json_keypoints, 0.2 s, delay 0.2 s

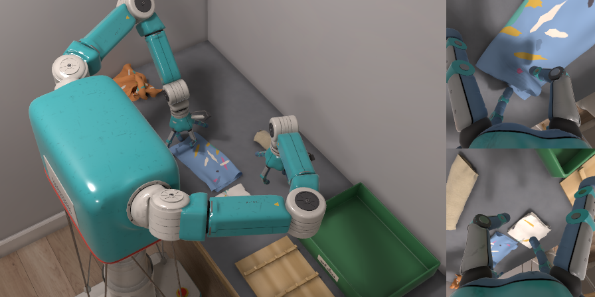R 458 -174 149, -1 1 -100, -100 -1 1, 50, tips 0 -32 123, 96 0 109, 0 32 123, -95 0 110. L 353 183 29, 3 -18 -98, 17 -97 18, 42, tips 0 28 123, 96 0 109, 0 -28 123, -96 0 108. Base. Camera -270 -937 1484, 37 53 -76, 83 -55 2
{"right": {"points": [458.8, -175.7, 269.3, 493.1, -174.2, 149.1, 423.2, -174.8, 149.5], "thumb": [0.0, -31.6, 123.3], "index": [96.2, 0.0, 108.6], "middle": [0.0, 31.7, 123.2], "ring": [-94.7, 0.0, 110.0]}, "left": {"points": [349.5, 204.4, 147.0, 358.4, 152.9, 34.5, 348.0, 213.5, 23.3], "thumb": [0.0, 27.9, 122.9], "index": [96.1, 0.0, 108.6], "middle": [0.0, -28.0, 123.2], "ring": [-96.3, 0.0, 108.3]}, "base": [0.0, 0.0, 0.000]}

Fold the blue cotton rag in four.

{"right": {"points": [458.7, -175.9, 269.4, 493.0, -174.3, 149.2, 423.0, -174.9, 149.6], "thumb": [0.0, -31.8, 123.5], "index": [96.4, 0.0, 108.9], "middle": [0.0, 31.2, 122.6], "ring": [-96.5, 0.0, 108.2]}, "left": {"points": [342.6, 215.2, 135.5, 351.0, 154.9, 27.4, 342.4, 215.0, 11.4], "thumb": [0.0, 28.1, 122.7], "index": [96.6, 0.0, 107.9], "middle": [0.0, -27.5, 123.6], "ring": [-96.5, 0.0, 108.1]}, "base": [0.2, 0.0, 0.000]}
